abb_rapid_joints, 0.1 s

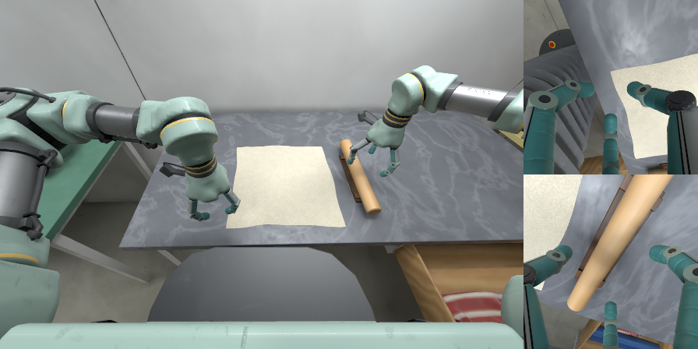R joints 103 52 -111 90 -110 96 -83, 526 -352 957, -1 1 -100, -1 -100 -1, 100, tips 0 -58 147, 50 29 146, -50 29 147. L joints 94 33 -87 135 -121 112 81, 339 113 986, 0 0 -100, 96 27 0, 46, tips 0 31 147, 27 -15 146, -27 -16 146. Torso joints 368. Base. Head 0 50. Camera 103 -1 1398, 64 0 -77, 0 -100 0
T_ROB_R: MoveAbsJ [103.5,52.2,-110.7,90.0,-110.4,96.0,-82.8], vmax, fine, tool0;
T_ROB_R: g_MoveTo 100.2;
T_ROB_R: Set_thumb [0.0,-58.0,146.7];
T_ROB_R: Set_index [50.3,29.3,146.4];
T_ROB_R: Set_middle [-50.3,29.0,146.5];
T_ROB_L: MoveAbsJ [93.7,33.1,-86.8,134.7,-120.9,111.9,80.6], vmax, fine, tool0;
T_ROB_L: g_MoveTo 45.8;
T_ROB_L: Set_thumb [0.0,30.8,146.8];
T_ROB_L: Set_index [26.5,-15.5,146.2];
T_ROB_L: Set_middle [-26.9,-15.6,146.2];
Set_torso [367.8];
Set_base [0.0,0.0,0.0];
Set_head [-0.1,50.1];

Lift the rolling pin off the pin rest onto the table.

T_ROB_R: MoveAbsJ [100.9,51.4,-110.5,87.3,-110.4,93.5,-83.4], vmax, fine, tool0;
T_ROB_R: g_MoveTo 100.7;
T_ROB_R: Set_thumb [0.0,-57.9,146.6];
T_ROB_R: Set_index [50.6,29.4,146.3];
T_ROB_R: Set_middle [-50.7,28.9,146.3];
T_ROB_L: MoveAbsJ [93.8,34.5,-87.0,135.7,-120.6,111.7,79.2], vmax, fine, tool0;
T_ROB_L: g_MoveTo 46.3;
T_ROB_L: Set_thumb [0.0,31.2,147.1];
T_ROB_L: Set_index [26.8,-15.8,146.3];
T_ROB_L: Set_middle [-27.3,-15.5,146.1];
